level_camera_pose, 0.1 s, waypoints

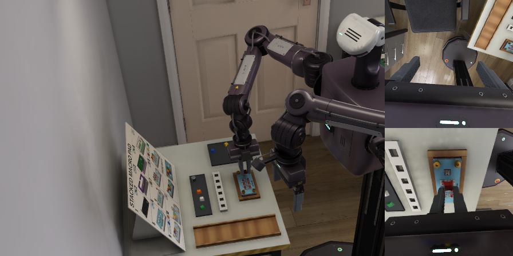R 65 1459 1446, 4 99 -17, 98 -1 19, 15. L 153 1090 992, 0 100 0, -33 0 94, 110. Base. Camera 1532, -6 65 76, 100 9 0
R516865611504599483598499519015 L538772498500600500467500594110 B500500500

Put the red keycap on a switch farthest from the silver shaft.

R515866601503598483598500518015 L539772498500600500467500594110
